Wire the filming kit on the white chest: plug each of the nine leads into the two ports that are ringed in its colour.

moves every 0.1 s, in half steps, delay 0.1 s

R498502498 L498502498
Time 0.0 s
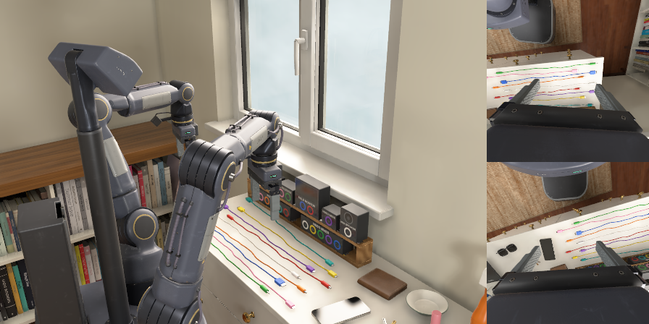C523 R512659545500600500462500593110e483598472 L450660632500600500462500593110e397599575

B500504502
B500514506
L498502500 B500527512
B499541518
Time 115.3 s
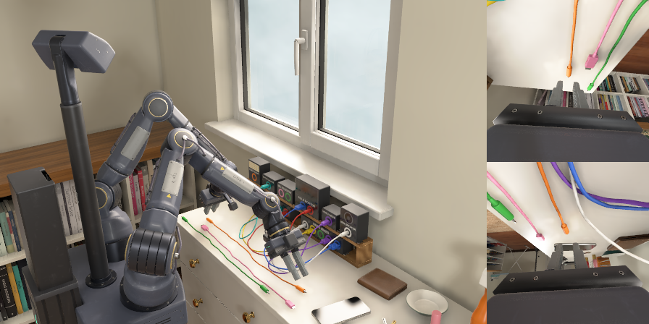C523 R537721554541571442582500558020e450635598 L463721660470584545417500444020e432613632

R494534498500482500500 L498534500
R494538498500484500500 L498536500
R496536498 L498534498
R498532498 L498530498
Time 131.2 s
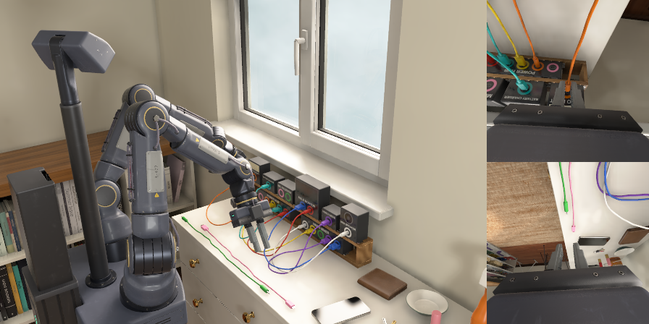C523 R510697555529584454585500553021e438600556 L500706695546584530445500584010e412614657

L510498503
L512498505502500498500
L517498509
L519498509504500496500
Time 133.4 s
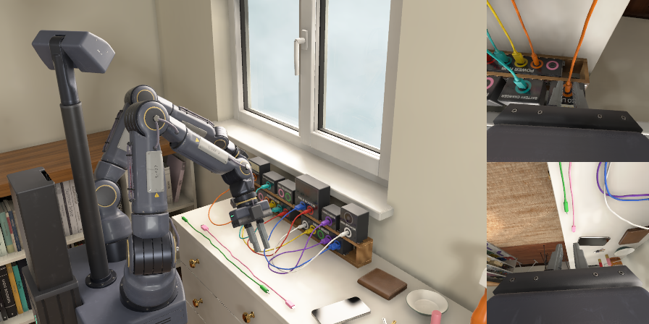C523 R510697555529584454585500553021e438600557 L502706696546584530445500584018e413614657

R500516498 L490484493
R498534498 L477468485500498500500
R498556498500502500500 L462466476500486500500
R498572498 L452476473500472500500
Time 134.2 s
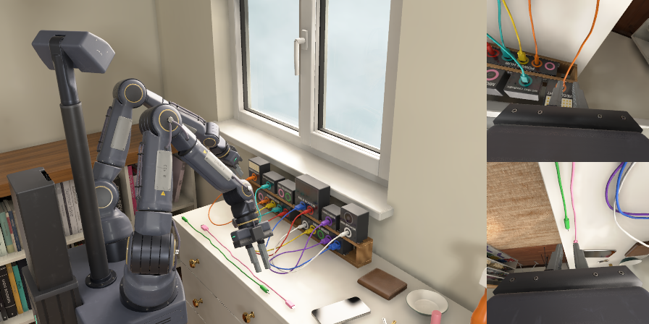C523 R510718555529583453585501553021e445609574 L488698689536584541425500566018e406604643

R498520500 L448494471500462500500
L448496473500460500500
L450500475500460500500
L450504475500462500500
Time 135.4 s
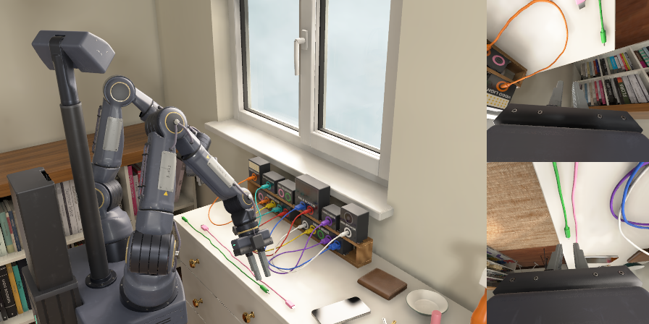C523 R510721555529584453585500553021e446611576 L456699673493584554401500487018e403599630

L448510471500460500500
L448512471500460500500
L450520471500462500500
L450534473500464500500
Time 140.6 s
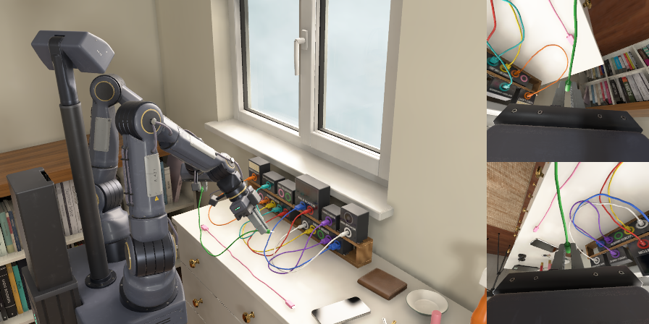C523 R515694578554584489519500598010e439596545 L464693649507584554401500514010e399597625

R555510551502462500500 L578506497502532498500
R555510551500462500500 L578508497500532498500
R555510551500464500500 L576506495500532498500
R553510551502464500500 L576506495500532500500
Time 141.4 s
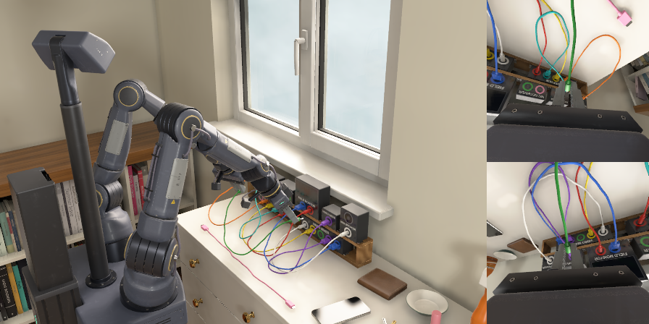C523 R539698600551584519466500594010e464601548 L498695648531584545418500557010e415602625

R551522549500464498500 L576508495500532500500
R547536545500468500500 L576510493500532498500
R534552530502482500500 L574514493500532498500
R519566517502492500500 L572520496500532498500
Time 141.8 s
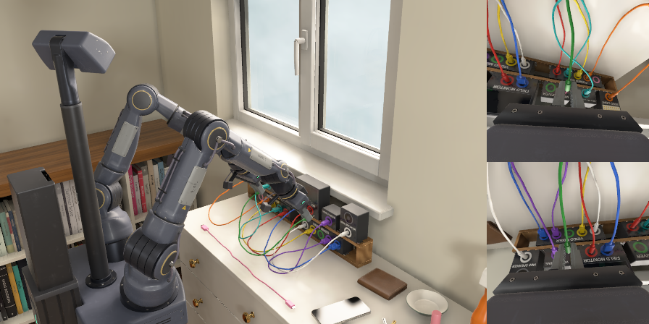C523 R549705609546584529447500585010e478608549 L514697647541584536434500575010e424607629

R509574509 L564530502500526498500
R508574507 L557538509500518500500
R508562505 L541536512500510500500
R506548504 L523528511
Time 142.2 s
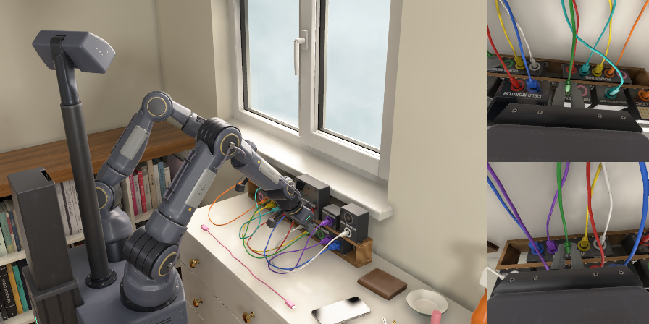C523 R552720611546584530445499584010e484615557 L527704648545584530446500584010e433615633

R500526500 L508516505
hold
hold
R498500500
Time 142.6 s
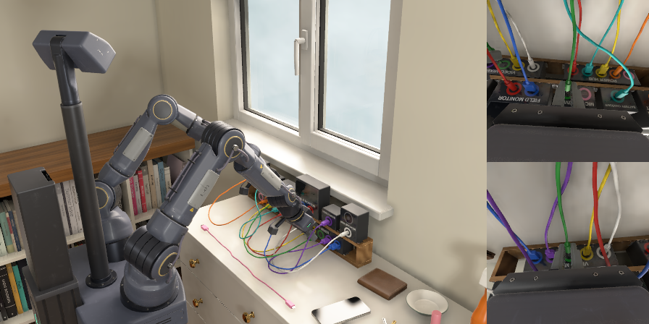C523 R552723612546584530446499584010e485617559 L528706649546584530446500584010e435616633

hold
hold
hold
R498500500 L496502500
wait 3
R498500500 L498500502
R500500502498500500500 L500498504
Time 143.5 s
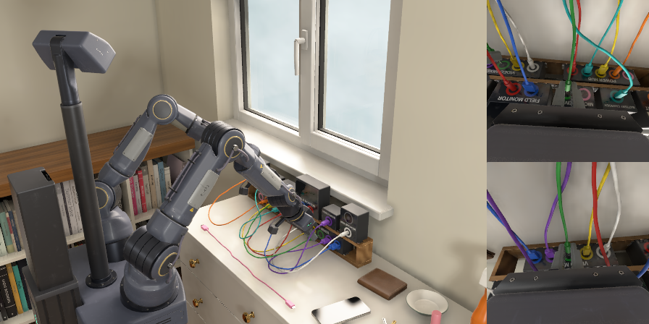C523 R552723612546584530446499584010e485617559 L528706649546584530446500584010e435616633

R504500506 L504500504
R508502505 L508502505
R508502505 L508502505
R508500505 L508500505
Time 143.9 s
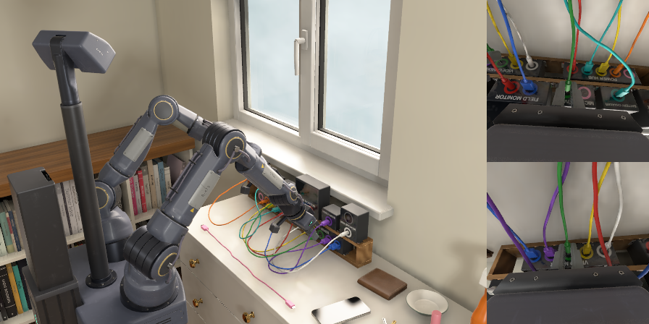C523 R554723613545584529446500584010e486618560 L530706650545584530446500584010e436617634

R510498507502500498500 L508500507502500498500
R513498509 L513500509
R513498509 L513498509
R515498511502500496500 L513498509502500496500
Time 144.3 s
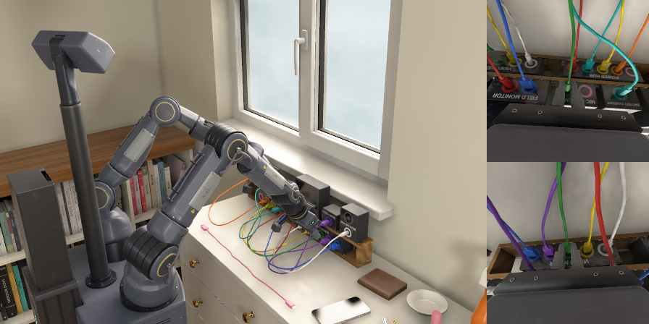C523 R555723614545584529446500584010e488619560 L531706651545584530446500584010e437618635

R519496513 L517498511
R519496513504500496500 L517496511
L515496511
hold
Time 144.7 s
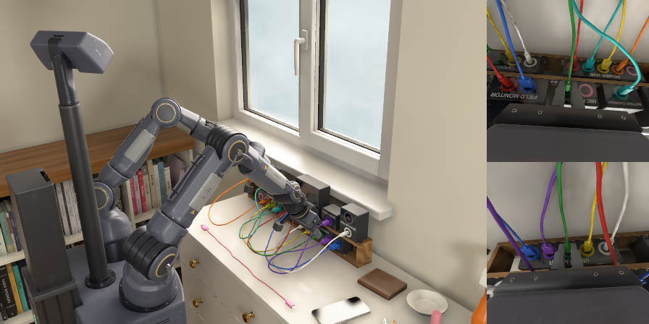C523 R556723614545584529446500584010e488620560 L532706652545584530445499584010e438619635

hold
R504500504502500496500 L504498504502500496500
R496502498502500498500 L496500498
R494502496 L494502496500500498500
hold
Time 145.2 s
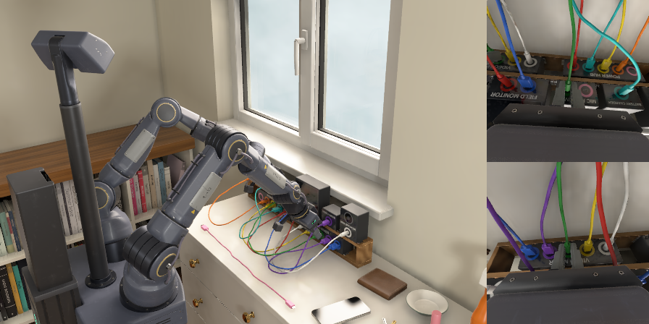C523 R556723614546584530446500584010e488619560 L532706652546584530445500584010e437618635

hold
R496502498500500500510 L494502498500500500510
R496502498500500500508 L494502498500500500508
hold
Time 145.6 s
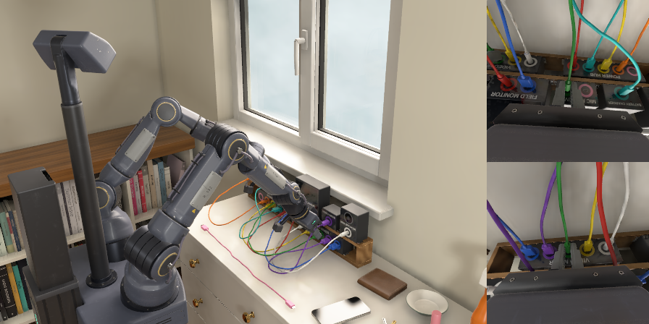C523 R556723614546584530446500584013e487619560 L532706652546584530446500584010e437618635

hold
hold
L498498498
R496498498 L498498498
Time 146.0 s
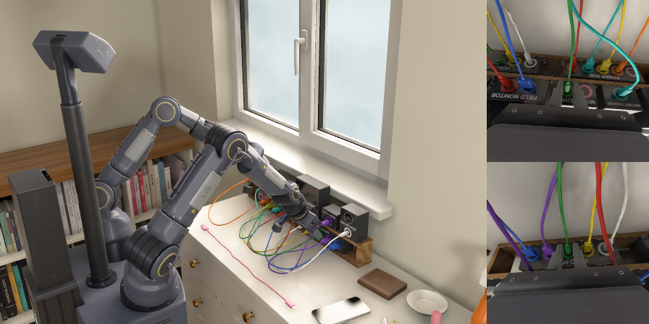C523 R556723614546584530446500584018e487619560 L531706651546584530445500584018e437618635

R488484493 L490484493
R479464487 L475470488500498500508
R471438482 L459466486500486500500e467470488
R464420476500500500504 L445474489500472500500e469470478
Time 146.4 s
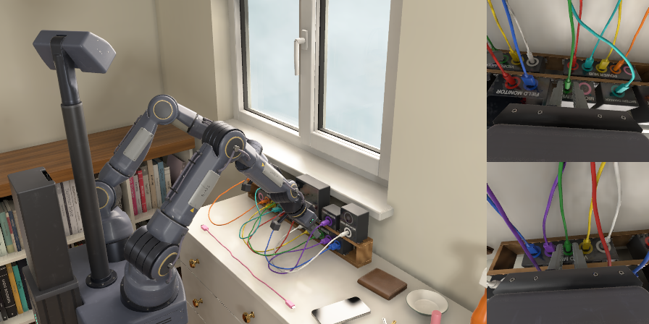C523 R553718612546584530446500584018e483614556 L528702650545584530444500583018e432614633

R462414468498506500500 L441482492500466500500
R465420460498514500500 L442488496500464500500
R475446451500526500500 L442492498500462500500
R483472445500536500500 L440492496502460500500
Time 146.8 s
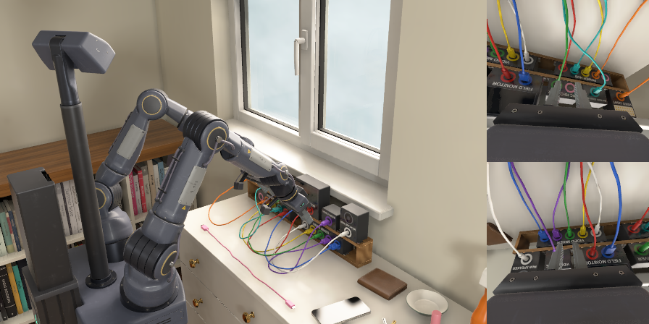C523 R546700605548584526452500588022e471604546 L516698649537584540425500567026e427608627

R486488443500538500500 L440496496500462500500
R486492443500538500500 L440498498500462500500
R486494441500540500500 L438500498500462502500
R486496443500540500500e468490502 L440504498500462502500
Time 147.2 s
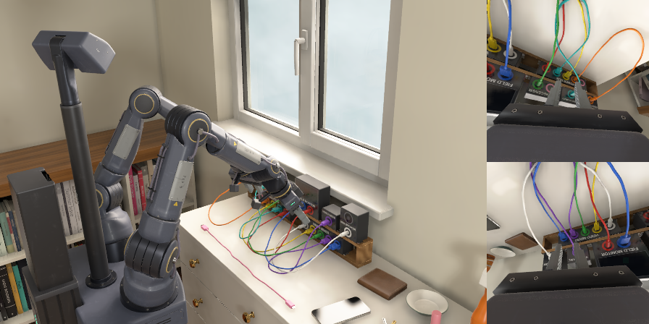C523 R543697593553584512478500597022e462601548 L504696648524584549410501543026e424605621

R484500443498538500500 L440508502500462500500
R484504443498538500500 L440510502500462500500
R483506445500538500500 L440510502500462500500
R483508445500538500500 L440508500500464500500
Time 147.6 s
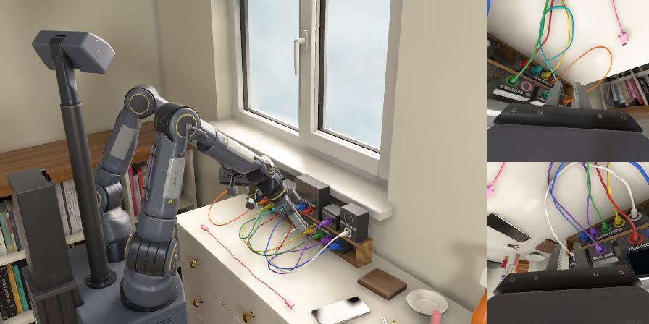C523 R541697582554584498503500600022e457600549 L493698648511584554402500520026e422604619

R482508443500538500500 L440508500500462500500
R482508441500538500500 L440510500500462500500
R480510441500538500500 L440510500500462502500
R480510443498540500500 L438510500500462502500
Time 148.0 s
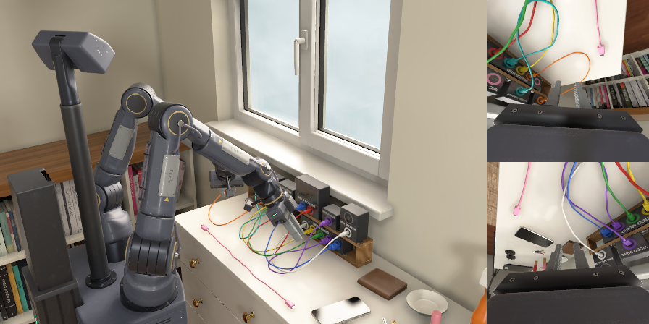C523 R537698568551584482534500594022e452600553 L479699648494584554401500488026e420603617

R481508445498538500500 L440510498500464500500
R481508445500538500500 L440512498500462500500
R478508443500538500500 L440520498500462500500
R480508443500538500500 L446536497500466500500
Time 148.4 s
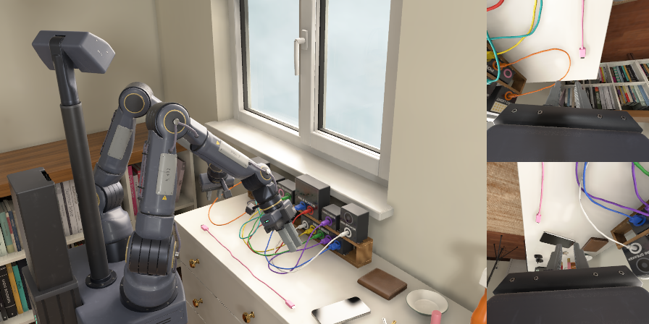C523 R533700557544584468559500581022e451601556 L466701648479584550408500461026e419603616

R481508445500538500500 L462566498500476500500
R479512445500538500500 L480588499500488500500
R478520443498538500500 L492582500500496500500
R481532447498536500500 L496558498
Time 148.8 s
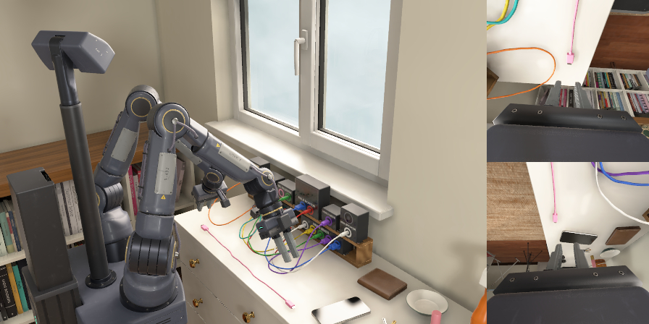C523 R529702545533584457579500561022e452602559 L459716648472584547414500448026e428608614

R486562465500524500500 L498528498
R491588481500514500500
R496582492
R498560498
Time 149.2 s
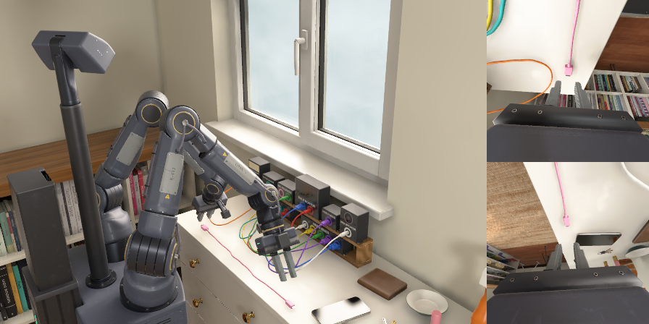C523 R527716538526584452588501548022e461610570 L459721648472584547415500448026e431609614

R498528500
R496510500
hold
L498502500
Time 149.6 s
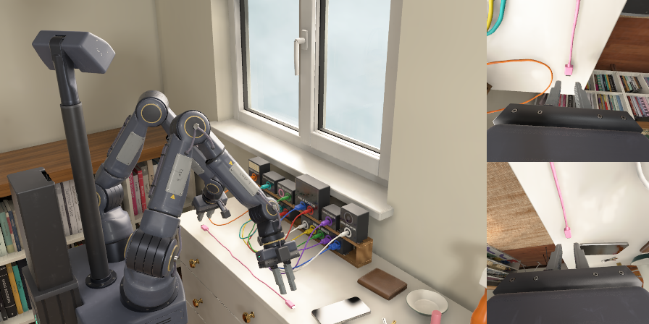C523 R527721538526584452588500548022e462612572 L459721648472584547414500448026e431609614

hold
hold
R502516498500498500500 L498514500500498500500e505504510
R504530496500494500500 L498528500
R504538496 L500538500
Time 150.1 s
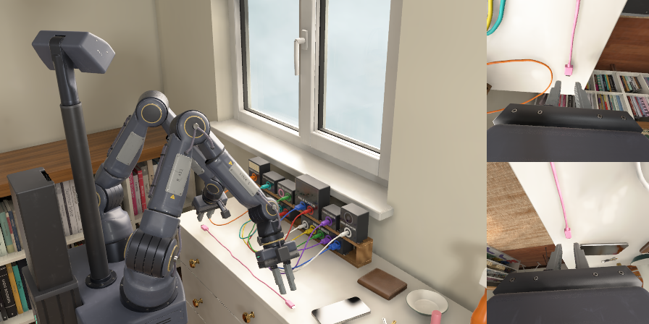C523 R527723538526584452587500549022e464614573 L459722648471584547415500447026e433611614

R502536496 L500538500
R500532498502498498500 L498534500
R498528498 L498530500
R498516500 L498518498
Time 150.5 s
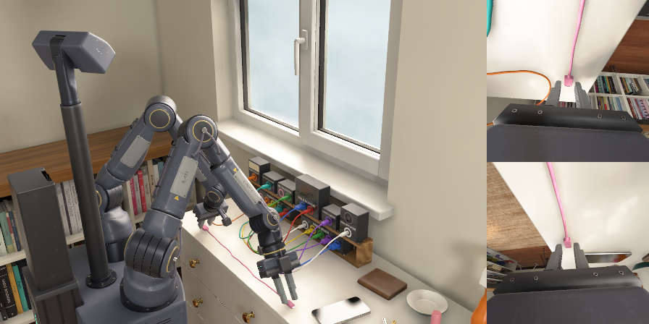C523 R528730538528584453586500551022e468618577 L459730648471584547415500448026e438615613

R498506500 L498508498
hold
R498504500500500500478 L498504500498498500474
hold
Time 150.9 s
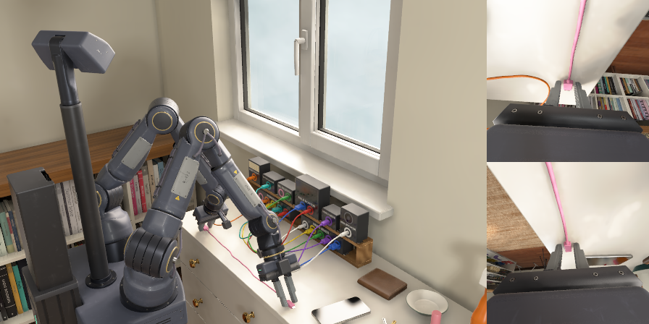C523 R528731538528584453586500551022e468619577 L459731648471584547415500447026e438615613

hold
hold
hold
hold
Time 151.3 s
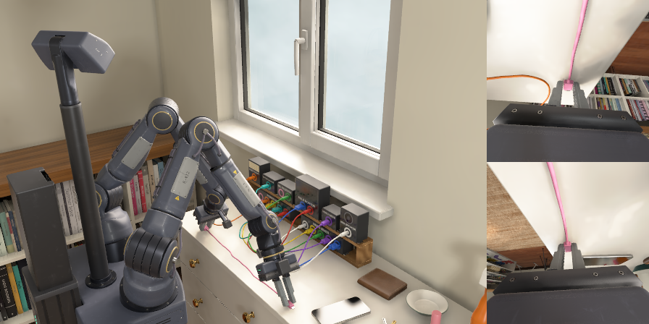C523 R527731537528584453586500551013e468619578 L459731648471584546415500447017e438615614

hold
L496504498500500500500
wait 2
R498486502 L498482494
R492466504 L497456490500502500500
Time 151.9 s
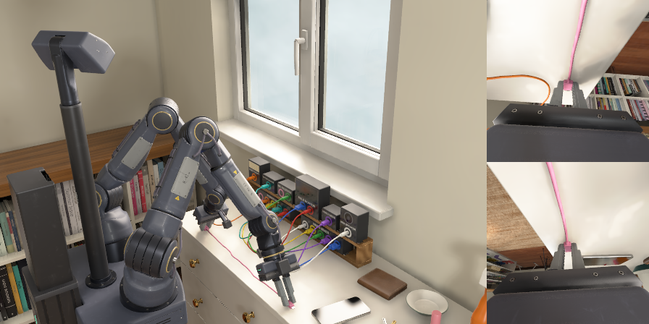C523 R527730538528584453586500551013e467618577 L459730648471584546415500447017e437614613

R485440513500492500500e451444455 L503430486500514500500
R479426523500482500500 L507422484500526500500
R476422534500474500500 L511420483500534500500
R474428540500470500500 L513426483500536500500
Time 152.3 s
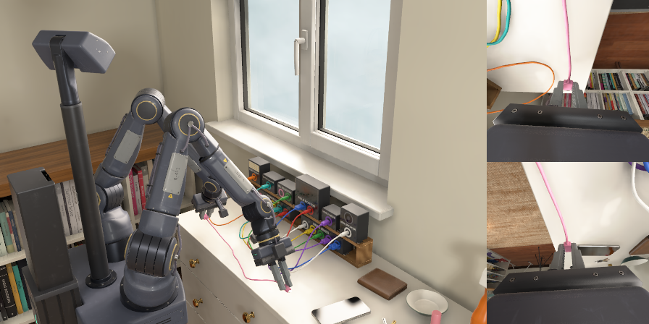C523 R524715542533584457580499560013e455607567 L461714644479584550408500461017e424605614

R477430542498468500500 L513430485502538500500
R477434542498466500500 L515434487502538500500
R479440545500466500500 L518440493500538500500
R481446549500468500500 L522448503500538500500
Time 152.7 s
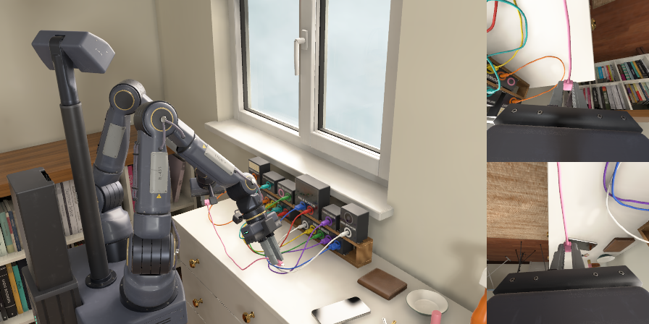C523 R519701552543584467562500578013e441598552 L465699642494584554401500489017e410599616

R485458557500468500500 L529466516500538500500
R490470565500466500500 L534480528500538500500
R495484574500466500500 L539494542500538500500
R495494580500466500500 L543504551500538500500
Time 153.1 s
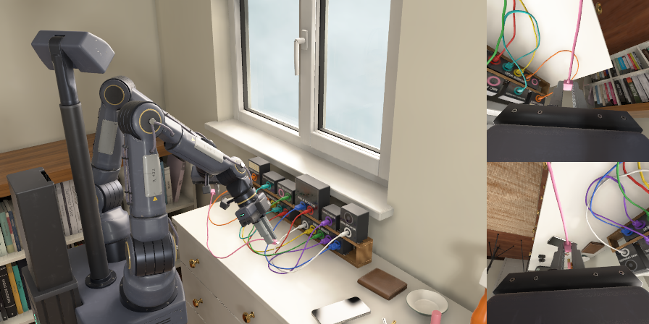C523 R517693566549584478541500591013e437596545 L472694647509584553401500517017e405598621

R497502584500466500500 L546510557502538498500
R499506586500466500500 L546512559502538498500
R501506586500466500500 L544512557500538500500
R499506588502466500500 L546512557500540500500
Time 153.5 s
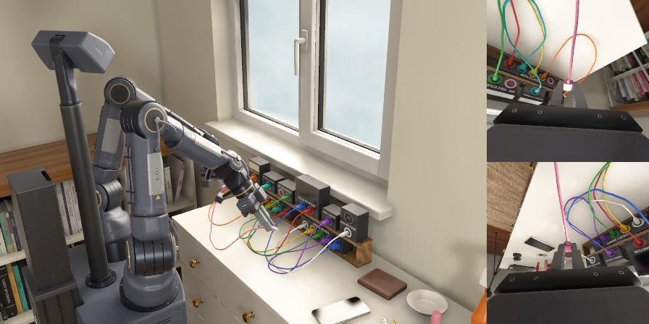C523 R517694584553584490518501598013e439597550 L482696660523584549410499543017e407599627

R499506588502466500500 L546510557500540498500
R499508586502466500500 L545510555500538498500
R499508586500466500500 L545512553500538500500
R497506586500466500500 L545512553500538500500
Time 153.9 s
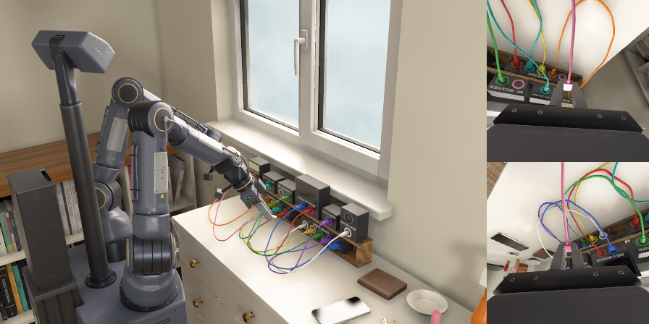C523 R517695603554584504492500600013e442599555 L492698672536584540426500567017e409603636

R497506584502466500500 L543516553500538498500
R497506586502466500500 L541526552502536498500
R497506586502466500500 L532548536502524500500
R497506584500466500500 L523568521500512500500
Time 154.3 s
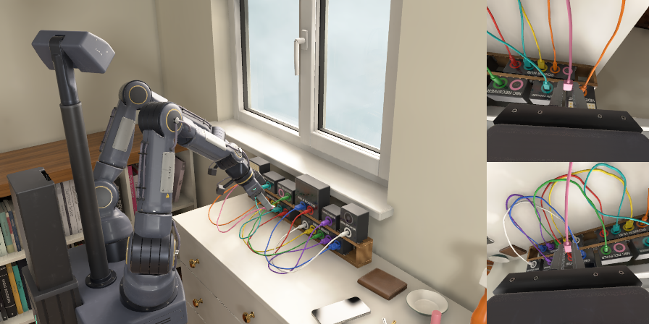C523 R517696622551584517468500595013e448602561 L501704683545584531444500583017e414609648

R497506580500468500500 L517576509
R497506576502470500500 L512576505
R498504558502476500500 L510566503
R498502538502484500500 L506550502
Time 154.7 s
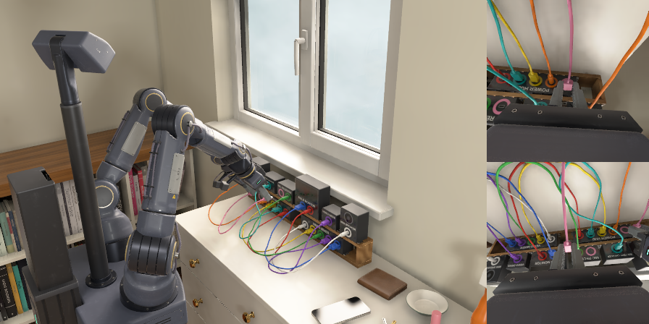C523 R516697638547584528449500586013e455606565 L504719685546584529445500584017e424616650

R497502516500492500500 L502526500
L500510498
hold
hold
R500502498
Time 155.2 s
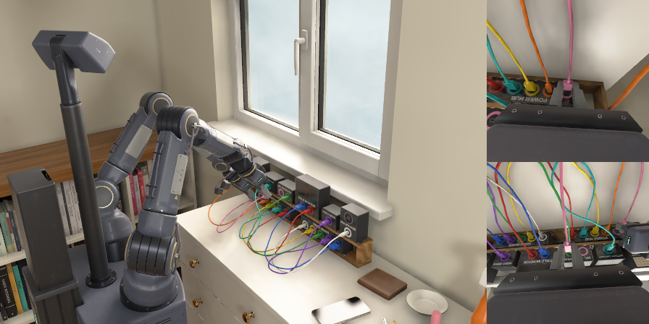C523 R516697640546584529446500584013e456606566 L505723685546584530445500584017e427618650

hold
hold
R500502496 L500500496
hold
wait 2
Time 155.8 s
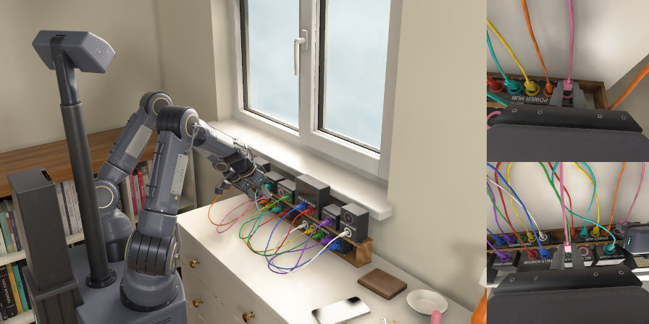C523 R516697640546584529446500584013e456606566 L505723685546584530445500584017e427618649

L504502502
L510502505
L512502507
L510500505
L508500505502500500500
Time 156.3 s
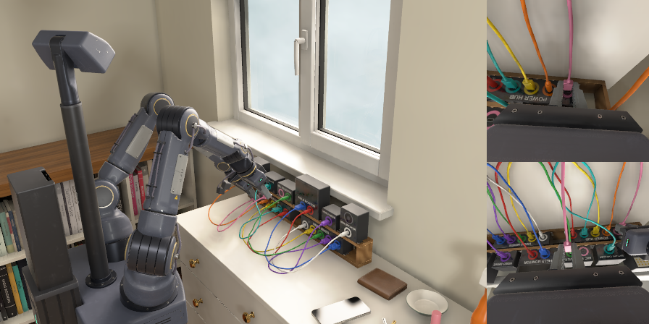C523 R516697640546584529446500584013e456606566 L507723687546584530445500584017e428619651

L510500507
L515500509502500498500
L519500511502500496500
L521498511
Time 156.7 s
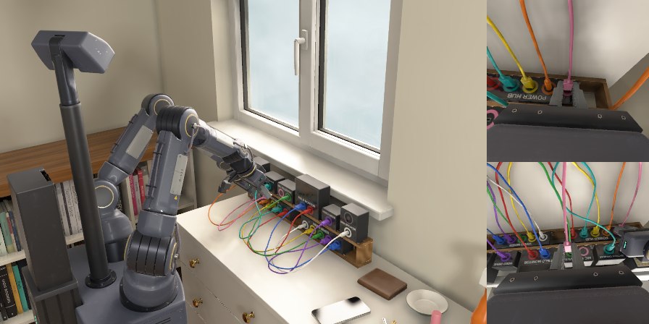C523 R516697640546584530446500584013e456606566 L508723688545584530445500584017e428621652

L519498511504500496500
L519498511504500494500
hold
hold
